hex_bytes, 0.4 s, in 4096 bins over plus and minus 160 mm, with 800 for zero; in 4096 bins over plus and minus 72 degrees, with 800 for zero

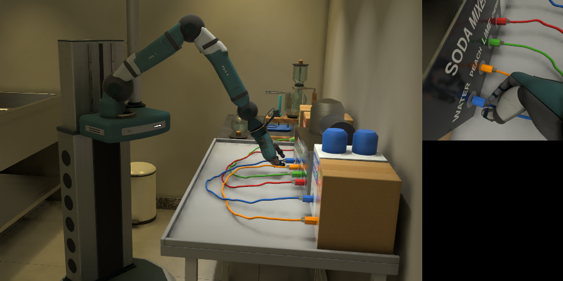R 280 487 1682, 65 57 51, -4 69 -72, 10, tips 15 29 124, 15 64 126, 6 44 74. Base. Camera 540, 0 24 97, 100 -2 0

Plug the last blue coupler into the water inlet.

800800800800800800FFB80283B8008117A6803800800800800800800
